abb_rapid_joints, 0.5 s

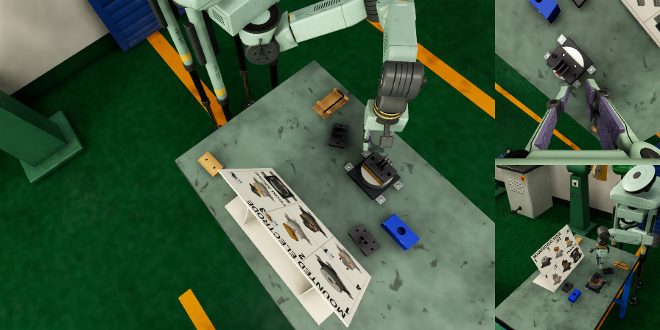R joints -51 112 69 98 69 104 -3, 703 -27 165, 8 0 -100, -77 -64 -6, 29. Torso joints 590. Base. Camera 808 -444 949, -34 15 -93, 65 75 -12
MoveAbsJ [-50.6,111.6,68.7,97.7,68.6,103.7,-3.3], vmax, fine, tool0;
g_MoveTo 29.1;
Set_torso [590.3];
Set_base [0.0,0.0,0.0];

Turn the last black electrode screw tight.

MoveAbsJ [-61.0,114.4,55.5,110.5,69.1,100.0,-9.2], vmax, fine, tool0;
g_MoveTo 50.3;
